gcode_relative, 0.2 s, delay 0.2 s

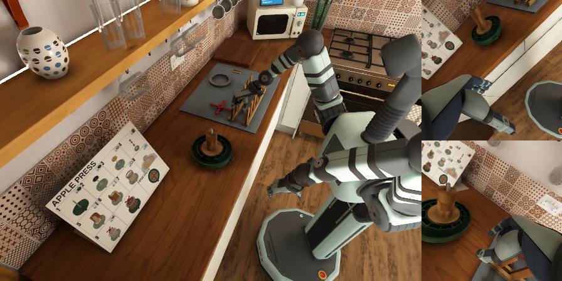R 407 -409 174, 17 31 -94, 91 -42 2, 22, tips 13 14 105, 13 60 105, 5 37 63, -8 34 55. L 304 54 161, -40 5 -92, -80 47 37, 81, tips 13 10 103, 18 -89 104, 3 -89 105, -11 -90 102. Base. Camera 609 457 941, -5 -66 -75, -100 9 -1

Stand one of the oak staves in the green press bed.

T1 G91 G1 X-23.6 Y-22.4 Z-8.0 A-0.1 B-0.5 C-2.0 S17.9
T1 M100 (thumb) 0.1 -4.4 1.0
T1 M100 (index) -1.0 7.1 1.8
T1 M100 (middle) 0.0 0.0 2.6
T2 G91 G1 X0.3 Y0.2 Z-0.1
